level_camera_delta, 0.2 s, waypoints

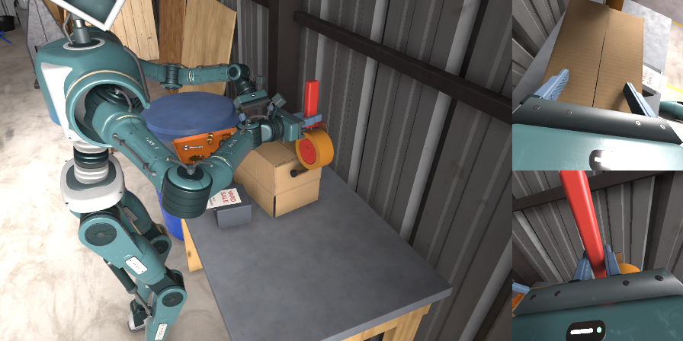R 154 471 957, 84 2 54, 54 -4 -84, 22. L 19 610 1161, 40 69 -60, -84 1 -54, 100. Base. Camera 1609, 0 56 83, 100 1 0

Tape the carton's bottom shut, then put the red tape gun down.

R500499502501500500478 L499511501502500502500 B500500500
